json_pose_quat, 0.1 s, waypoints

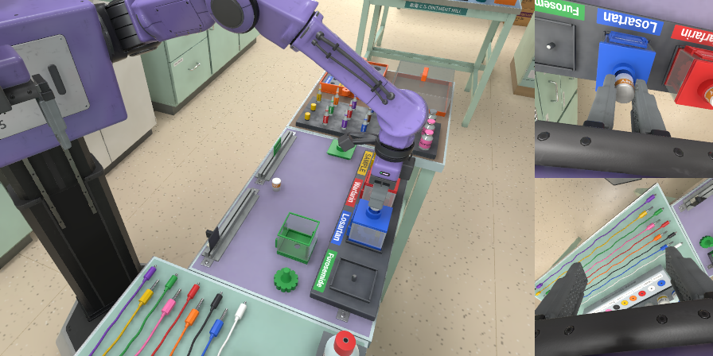R 355 -47 410, 0 0 -100, 0 100 0, 94. L 574 488 144, 0 -1 -100, -44 90 0, 22. Base. Camera 840 -46 704, -56 48 -68, 65 76 0
{"right": {"position": [0.355, -0.047, 0.410], "rotation": [0.000, 0.001, 1.000, 0.000], "gripper": 0.094}, "left": {"position": [0.574, 0.488, 0.144], "rotation": [0.003, 0.225, -0.974, 0.002], "gripper": 0.022}, "base": [0.000, 0.000, 0.000]}

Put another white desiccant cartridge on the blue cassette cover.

{"left": {"position": [0.573, 0.488, 0.141], "rotation": [0.009, 0.225, -0.974, 0.001], "gripper": 0.000}}
